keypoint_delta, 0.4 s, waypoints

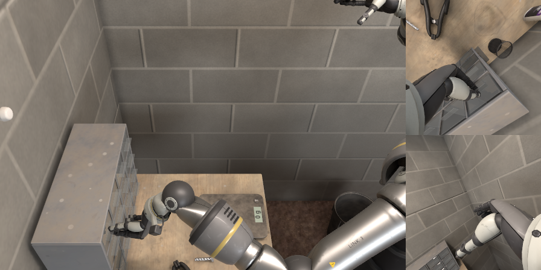R 368 426 886, -90 32 -31, -40 -27 87, 81, tips 13 -10 103, 18 89 104, 3 90 105, -11 90 102, -24 88 86. L -216 799 479, -99 13 0, -13 -99 0, 0, tips 12 -34 105, 13 -47 106, 5 -36 63, -8 -34 56, -18 -33 50. Camera 1064, 0 70 71, 100 0 0

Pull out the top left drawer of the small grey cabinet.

R500500500 L518500500t503475487i505524487m500500495r500500497l500500497
